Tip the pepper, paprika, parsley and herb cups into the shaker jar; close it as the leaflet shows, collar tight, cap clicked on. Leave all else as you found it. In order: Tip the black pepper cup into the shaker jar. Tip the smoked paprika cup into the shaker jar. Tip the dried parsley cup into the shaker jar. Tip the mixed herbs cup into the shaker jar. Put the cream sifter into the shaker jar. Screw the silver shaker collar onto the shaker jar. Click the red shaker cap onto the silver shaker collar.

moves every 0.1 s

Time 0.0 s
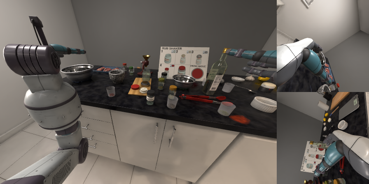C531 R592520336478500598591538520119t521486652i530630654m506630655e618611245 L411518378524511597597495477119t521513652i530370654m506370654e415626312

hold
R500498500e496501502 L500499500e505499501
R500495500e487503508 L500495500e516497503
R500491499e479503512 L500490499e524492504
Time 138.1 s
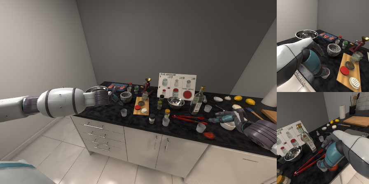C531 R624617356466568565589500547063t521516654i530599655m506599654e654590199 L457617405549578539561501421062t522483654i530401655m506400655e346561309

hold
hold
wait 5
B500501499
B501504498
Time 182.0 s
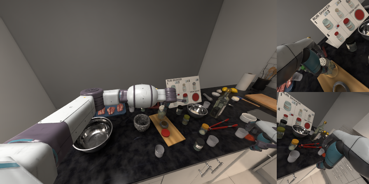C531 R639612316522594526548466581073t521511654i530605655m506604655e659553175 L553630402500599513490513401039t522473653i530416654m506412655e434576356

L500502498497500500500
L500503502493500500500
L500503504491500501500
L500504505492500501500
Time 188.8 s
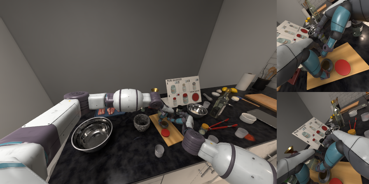C531 R567630370463545581591500541096t521500654i530616655m506616655e642603237 L552645376500600500409500459087t522496653i530389655m506389654e414580352

L498526499
L499522500
L500514500
L500508500e500501500
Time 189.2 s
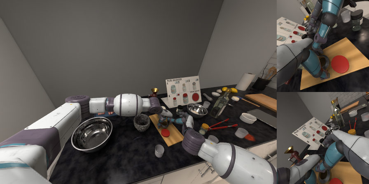C531 R567630370463546581591500541096t521500654i530616655m506616655e642603237 L552655376500600500409500459087t522496653i530389655m506389654e414585350

L500504500
hold
hold
hold
Lt500496500i500503500m500504500
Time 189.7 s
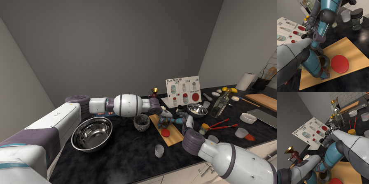C531 R567630370463545581591500541096t521500654i530616655m506616655e642603237 L552655376500600500409501459086t522496653i530389655m506389654e414585350

L500501500t500493500i500507500m500507500
Lt500490500i500510500m500511500
Lt500489500i500512500m500512500
Lt500489500i500512500m500511500
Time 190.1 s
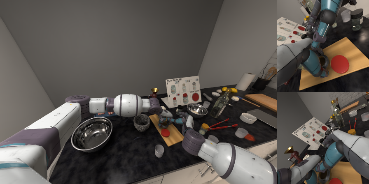C531 R567630370463545581591500541096t521500654i530616655m506616655e642603237 L552655376500600500409500459069t522487653i530397655m506399654e414584350

Lt500501500i500501500m500499500
Lt500488499i500505500m500504499
Lt501472496i500513498m500508498
Lt502461492i500521496m500513497
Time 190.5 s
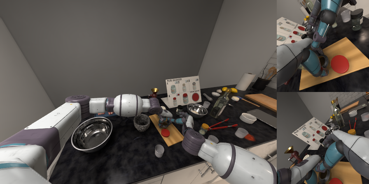C531 R567630370463545581591500541096t521500654i530616655m506616655e642603237 L552655376500600500409500459064t522484653i530401655m506399654e414584350

Lm500514497
Lt502461491i499525495m501519496
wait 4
L499498500
L499493500
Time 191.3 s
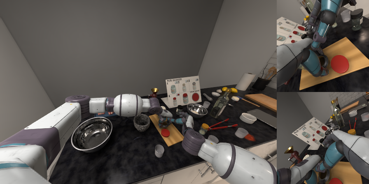C531 R567630370463546581591500541096t521500654i530616655m506616655e642603237 L551655376500600500409500459062t522483653i530403654m506400654e414584350

L500482500500499500500
L500470500500498500500
L500458500500496500500e498481504
R500501500 L500451502500492500500e499477505
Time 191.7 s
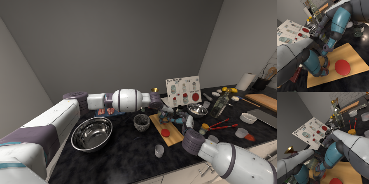C531 R567630370463545581591500541096t521500654i530616655m506616655e642603237 L551641376500600500411500454062t522483653i530403654m506400654e413580352

R498504504e494510500 L498452510500487500500e501479505
R495509510e488520502 L496459520500482500500e503483505
R490515518 L492470535500476500500e506488505
R487517525 L490479547500472500500e510491505
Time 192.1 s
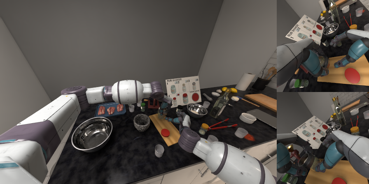C531 R564634376463546581591500541096t521500654i530616655m506616655e638609239 L549624387501600500429501430062t522483653i530403654m506400654e414572354

R484521529 L489488550500472501500e513494505
R484522530 L490493545500475501500e514496504
R484522529e474519520 L493496533501482500500e511497503
R484521528e470527515 L496498520501489500500
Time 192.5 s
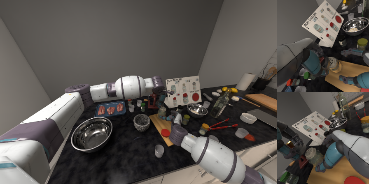C531 R557643389463546581591500542096t521500654i530616655m506616655e628615248 L546622404501600499454500411062t522483653i530403654m506400654e419570355

R485521526e471525514 L498501509501495501500
R487519524e476516515 L499502503
R490515521e481508514
R492512517e485505512 Lt501461491i500523496
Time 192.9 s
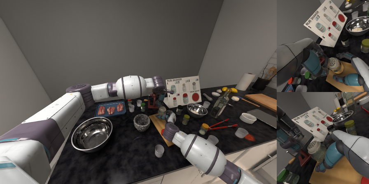C531 R552651399463545581591500541096t521500654i530616655m506616655e618623255 L545622405500600500457500410062t522483653i530403654m506400654e420570355

R495509511
R497505506
hold
hold
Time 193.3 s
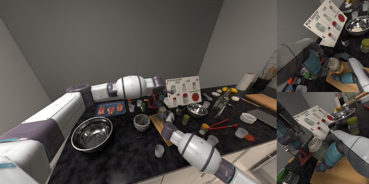C531 R551653402463545581591500541096t521500654i530616655m506616655e615624257 L545622405500600500457500410062t522483653i531403654m506400654e420570355

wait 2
Rt500499500i500499500m500499500
Rt500503500i500496500m500496500
Rt500506500
Rt500509500i500496500m500496500
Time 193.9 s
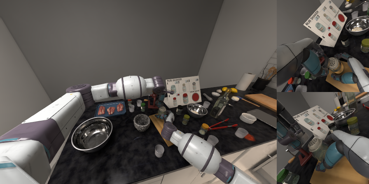C531 R551653401463545581591500541089t521504654i530613655m506613655e615624258 L545622405500600500457500410062t522483653i531403654m506400654e420570355

Rt500502500i500496500m500495500
Rt500502500i500496500
Rt500497500i500501500m500500499
Rt501508500i500496500m500498499
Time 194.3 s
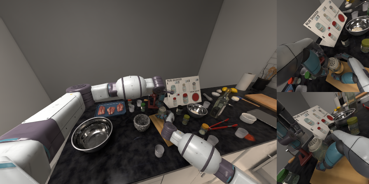C531 R551653401463545581591500541084t521506654i530610655m506609654e615624257 L545622405500600500457500410062t522483653i531403654m506400654e420570355

Rt500498500i500499500m500499500
Rt500501499i500497499
Rt500506500i500495500m500496500
Rt501520499i500488500m500493499
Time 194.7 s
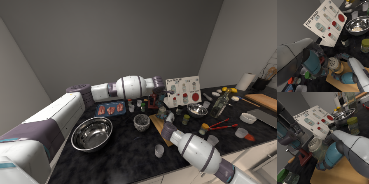C531 R551653401463545581591500541078t521508653i530607654m506607655e615624258 L545622405500600500457500410062t522483653i531403654m506400654e420570355

Rt500499500i500501500m500501500
Rt500495499m500503500
Rt500492500i500506500m500504501
Rt500496500m500501500
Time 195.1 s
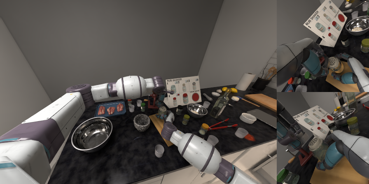C531 R551653401463545581591500541078t521509653i530607654m506608654e615624258 L545622405500600500457500410062t522483653i531403654m506400654e420570355

Rt500499500i500501500
L502500499501500500500
Ri500499500 L510502493504500499500
L518504486507500499500
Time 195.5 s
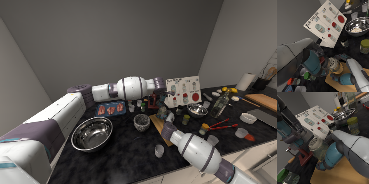C531 R551653401463545581591500541079t521508653i530608655m506608654e615624257 L547622404501600503457503410062t522483653i531403654m506400654e421571355

L519507484509500500500
L517509486509500500500
L509513492506500500500
L503514498
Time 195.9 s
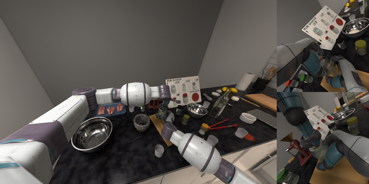C531 R551653402463545581591500541079t521508653i530607655m506608654e615624258 L553626399501599514457513411062t522483653i531403654m506400654e425575355

L500512500
L500511500e500503500
L500508501e499501500
L500505502e500501500
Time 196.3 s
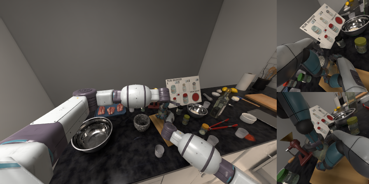C531 R551653401463545581591500541079t521508653i530607655m506608654e615624257 L554631399501599514457513411062t522483653i531403654m506400654e425576355

L500501504
L500501505499500500500
L500502504496500500500
L501502504492500500500
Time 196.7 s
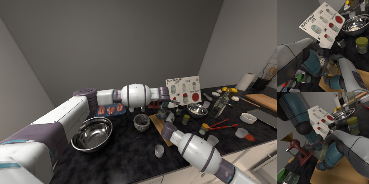C531 R551653401463545581591500541079t521508653i530607655m506608654e615624257 L554632401501599510457509410062t522483653i531403654m506400654e426576355

L501503503491500500500
L500503502492500501500
L500503501495500500500
L500502500t502462491i498522496
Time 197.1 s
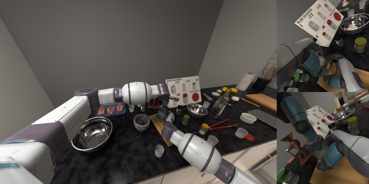C531 R551653401463545581591500541079t521508653i530607655m506608654e615624257 L554633401500600500457500410062t521483653i531403654m506399654e428576355

hold
hold
hold
hold
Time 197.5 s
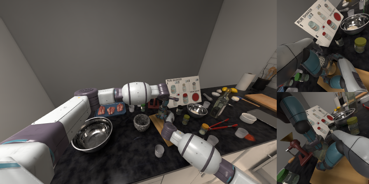C531 R551653401463545581591500541079t521508653i530607655m506608654e615624257 L554633401500600500457500410062t522483653i530403654m506400654e427576355

hold
hold
hold
L499501500
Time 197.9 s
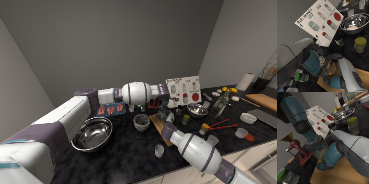C531 R551653401463545581591500541079t521508653i530607655m506608654e615624257 L554633401500600500457501410062t522483653i530403654m506400654e427576355

hold
L499501500
L499500500
hold
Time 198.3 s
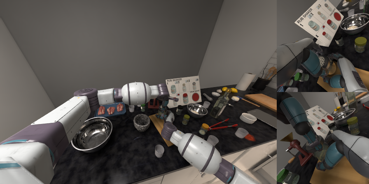C531 R551653401463545581591500541079t521508653i530607655m506608654e615624257 L553633401500600500457501410062t522483653i530403654m506400654e427576355

hold
hold
hold
hold
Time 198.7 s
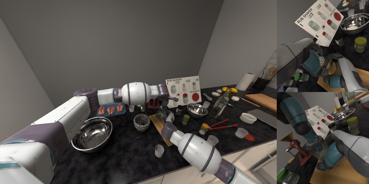C531 R551653401463545581591500541079t521508653i530607655m506608654e615624257 L553633401500600500457501410062t522483653i530403654m506400654e427576355

Rt500501500m500499500 L500502500
Rt500504500i500496500m500496500 L500503500
Rt500508500i500493500m500492500 L500504500
Rt500510500i500490500m500490500
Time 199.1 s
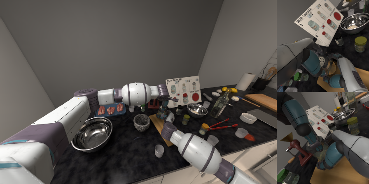C531 R551653401463545581591500541073t522511653i530604655m506605655e615624257 L553634401500600501457501410062t522483653i530403654m506400654e427577355

Rt500511500i500489500m500501500 L500502500
Rt500508500i500495500m500498500 L499502500500502500500
Rt501523497i500487498m500493498 L499502500500517500500e490492500
Rt502536493i500478496m501486497 L499502500500534500500e482483501
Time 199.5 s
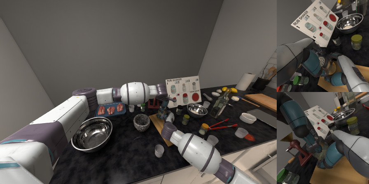C531 R551653402463545581591500541066t522516653i530601655m505603655e615624258 L553634401499600501442500418062t522484653i529403654m505400654e425576355

Rt502537492i500476496m501486497 L499502500500540500500e483472502
Rt502539491i500473495m501483497 L499502500499536499500e490465504
Rm500483497 L500502501499532499500e497464504
L500502501499530499500t500462492m502516497e502471504
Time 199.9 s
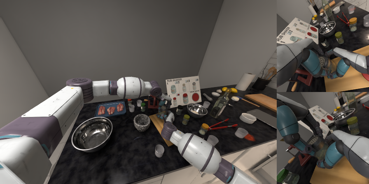C531 R551653402463545581591500541065t522517653i530601654m506603654e615624258 L553634401499600501409500458062t523484653i529404654m505401654e421562357

L500502501499529499500
L500502501499529499500e507508501
L500502501499530499500
L500502501499531499500
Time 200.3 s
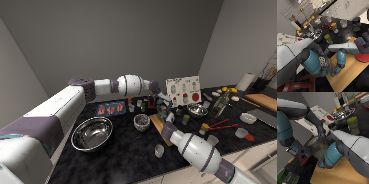C531 R551653402463545581591500541065t522517653i530601654m506603654e615624258 L552634401500600501400500499062t523484653i530404654m506401654e424562357

L501502501499533500500t499462492i499520497m501515497
L501502501499537500500e533515502
L501502501499540500500
L502502501499545500500
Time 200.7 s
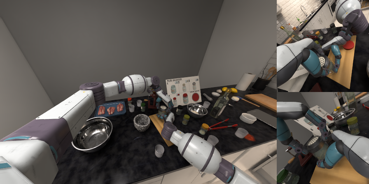C531 R551653402463545581591500541065t523517653i530601654m506603654e615624258 L552634401500600501410500544062t523484653i530403655m506401654e436568358

L502503501499550500500e566502500
L503503501499553500500t499463492
L504503501500554501500t501463493i500521496m500514498
L504503500500555501500e585489486
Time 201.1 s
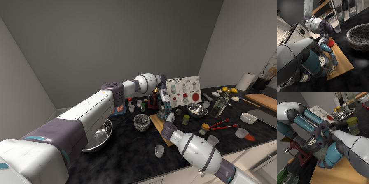C531 R552653401463545581591501541065t522517653i530601654m505603655e615624257 L551634402502600500474500597062t524484653i531403655m506401654e464568356

L504503500500555501500t501463492i499522496m500514497e582487481
L504503500500554502500e572490478
L505503499500552502500e554489482
L505503499501548502500e534485488
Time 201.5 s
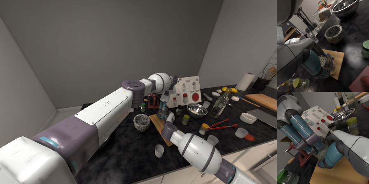C531 R552653401463545581591501541065t523518653i530601654m506603655e615624257 L551634403501600500549500587062t526484653i530403655m506401654e490563349

L504503499500531502500t498462492m500514497e518489492
L503503498500512501500e509496496
hold
hold
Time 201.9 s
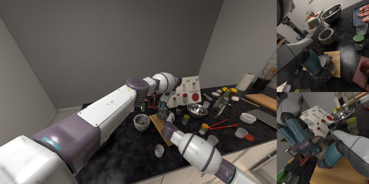C531 R552653401463545581591500541065t522517653i530601654m506603655e615624257 L552635403500600500564500577061t527484653i530403655m505401654e494560348

hold
hold
L503501499t498479497i500513498m501508498
L503499499t500498500i500501500m500501500
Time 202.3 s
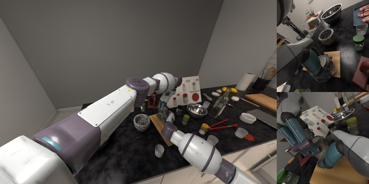C531 R552653401463545581591500541065t522517653i530601654m506603655e615624257 L552634403500600500564500577062t527484653i530403655m505401654e494560348

Rt500537492 Lt500501500i500499500m500499500
L502500498500497500500
L501500498500478500500t499500500i499500500m500499500
L501500499500458500500t499500500i499500500
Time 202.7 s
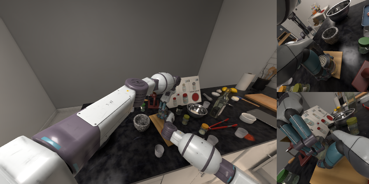C531 R551653402463545581591501541065t521517653i530601654m506603655e615624258 L552634402500600501546500589067t527487653i530399655m505400655e492560348

L499500500499448500500t499504500i499497500m500496500e463506514
L499500500499445499500t497507500i499494500m500493500
L498500499500444499500t495509500i500489500m500490500e425502521
L498499499500444498500t496505500i500493500m500494500
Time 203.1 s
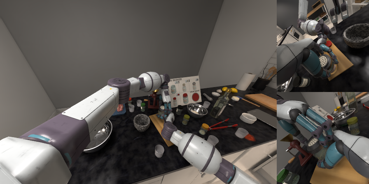C531 R551652401463545581591500541065t521517653i530601654m506603655e615624257 L552635401498600501477498597080t524493653i530393655m505393655e471562355

L499498499499445497500t497501500e417500511
L500500498499446497500
Rt503538492 L501500498500449498500e430493502
L502499498500452497500e442484499
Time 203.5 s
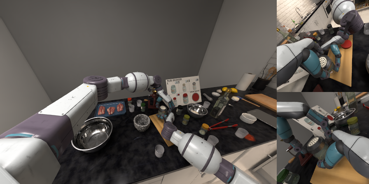C531 R551653401463545581591500541065t520517653i530601654m506603655e615624257 L552634401497600501414498552084t522494653i530390655m505390655e441560359

L501499498500458497500e456475498
L501499499501465497500
L501502499501469498500e481472498
L501502499500470499500
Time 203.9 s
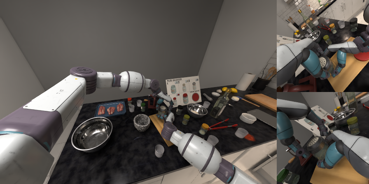C531 R551653401463545581591500541065t521517653i530601654m506603655e615624257 L553634401499600500400499493084t522494653i530390655m505390655e428549359

L501500500501473499500
L501501499501476499500e506461498
L500500499501478500500e509465498
L500499500501478500500e506480498
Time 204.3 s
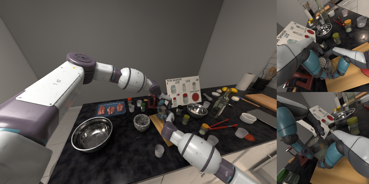C531 R551653401463545581591500541065t521517653i530601654m506603655e615624258 L553634401500600500409500458084t521494653i530390655m505390655e430533358

L500501500500477500500e500499500
L500501500500474500500e496515501
L500502501501471501500e495529503
L501499502502469500500e498535503
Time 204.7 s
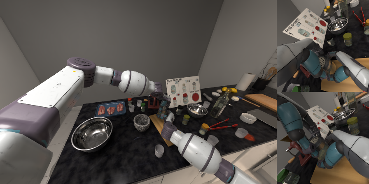C531 R551653401463545581591500541065t521517653i530601654m506603655e615624257 L553634401500600499432500426084t521494653i530390655m505390655e429538358

L500500501501464501500e508531503
L500499501501457501500
L501499500501460501500
Rt503538491 L501501500501477501500
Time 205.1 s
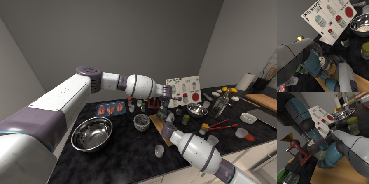C531 R551653401463545581591500541065t521517653i530601654m506603655e615624258 L553634402501600500481500402084t521494653i530390655m505390655e435548359

hold
hold
L499501499
hold
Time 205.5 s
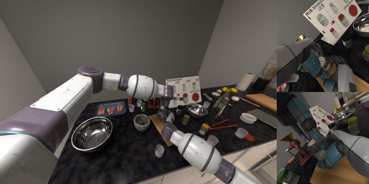C531 R551653401463545581591500541065t521517653i530601654m506603655e615624257 L553634402500600500483500401084t521494653i530390655m505390655e437548359

hold
L501501499
L501501499
hold
hold
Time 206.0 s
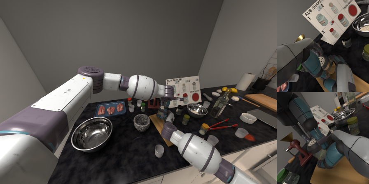C531 R551653401463545581591500541065t522517653i530600654m506603655e615624257 L554634401500600500483500401084t521494653i530390655m505390655e438548359

Lt500498500i500502500m500503500
Lt500494500i500505500m500506500
Lt500491500i500508500m500509500
Lt500489500i500510500m500511500
Lt500490500i500511500m500511500
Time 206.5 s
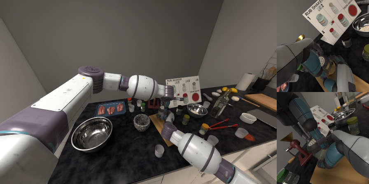C531 R551653401463545581591500541065t522516653i530600654m506603655e615624257 L554634401500600500483500401071t522488653i530396655m505397655e438548359

Lt500501500i500500499m500501500
L500501499500499500500t500488499i500505499m501504499
L500501499t501473496i500514498m501508498
Lt503462492i500522497m501513497
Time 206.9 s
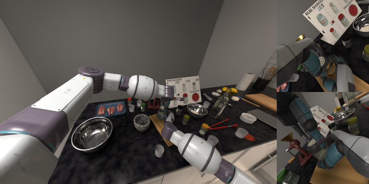C531 R551653401463545581591500541065t522516653i530600654m506603655e615624257 L554634401500600500484500401063t521483653i530401654m506398655e438548359

L500500500m500514497
Lt503462491i499526495m500519496
hold
hold
